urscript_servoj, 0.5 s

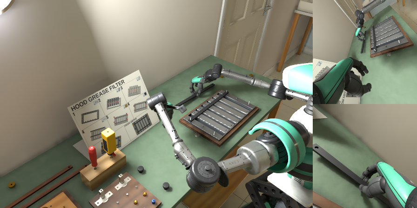R joints 84 3 -63 53 42 -67 30, 701 35 33, 0 -1 -100, 97 26 0, 14, tips 15 32 125, 24 61 126, 6 60 126, -9 40 59, -21 40 53. L joints 71 89 -46 98 116 -77 -42, 471 404 153, 1 1 -100, -63 78 0, 30, tips 15 -24 124, 24 -69 125, 6 -69 125, -10 -40 66, -21 -39 60. Torso joints 195. Base. Camera -284 938 991, 66 -42 -62, -53 -85 1
servoj([1.4694, 0.0497, -1.0940, 0.9186, 0.7342, -1.1746, 0.5298]) # right
rq_move(218) # right
set_thumb([0.015, 0.032, 0.125]) # right
set_index([0.024, 0.061, 0.126]) # right
set_middle([0.006, 0.060, 0.126]) # right
set_ring([-0.009, 0.040, 0.059]) # right
set_little([-0.021, 0.040, 0.053]) # right
servoj([1.2477, 1.5504, -0.7974, 1.7067, 2.0167, -1.3395, -0.7317]) # left
rq_move(176) # left
set_thumb([0.015, -0.024, 0.124]) # left
set_index([0.024, -0.069, 0.125]) # left
set_middle([0.006, -0.069, 0.125]) # left
set_ring([-0.010, -0.040, 0.066]) # left
set_little([-0.021, -0.039, 0.060]) # left
set_torso([0.195])
set_base([0.000, 0.000, 0.0000])

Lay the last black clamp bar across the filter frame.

servoj([1.4075, 0.2992, -1.0708, 1.5760, 0.7348, -1.4948, 0.7911]) # right
rq_move(254) # right
set_thumb([0.015, 0.042, 0.122]) # right
set_index([0.023, 0.057, 0.124]) # right
set_middle([0.007, 0.055, 0.123]) # right
set_ring([-0.010, 0.043, 0.056]) # right
set_little([-0.021, 0.041, 0.051]) # right
servoj([1.2470, 1.5506, -0.7981, 1.7061, 2.0171, -1.3387, -0.7330]) # left
rq_move(175) # left
set_index([0.024, -0.068, 0.125]) # left
set_little([-0.021, -0.039, 0.059]) # left
